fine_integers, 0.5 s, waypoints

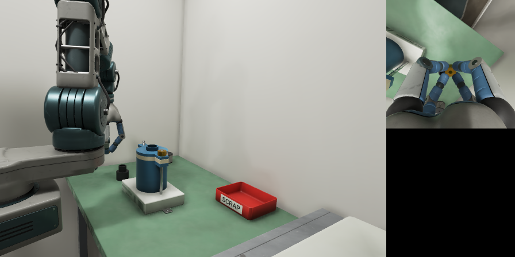R 411 163 125, 0 -1 -100, 49 87 0, 18, tips 0 -19 156, 19 0 156, 0 18 156, -18 0 156. Base. Camera -60 -621 375, 75 63 -19, 65 -76 5
41097,16293,12513,7971,30356,-81,1778,0,-1881,15642,1855,0,15643,0,1797,15632,-1834,0,15608,0,0,0

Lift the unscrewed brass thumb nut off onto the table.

38691,22169,3716,19677,24446,55,279,0,-916,15181,260,-200,14850,100,211,14759,-435,-200,14908,8,0,3
